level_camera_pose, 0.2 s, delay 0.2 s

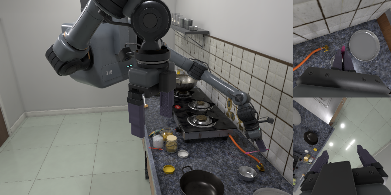R 10 235 432, 0 100 0, -60 0 -80, 94. L 582 698 962, 45 87 -20, -40 0 -92, 9. Base. Camera 903, -1 39 92, 100 2 0
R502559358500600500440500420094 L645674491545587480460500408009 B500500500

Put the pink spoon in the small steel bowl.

R502570358 L645685491545587480460499408000
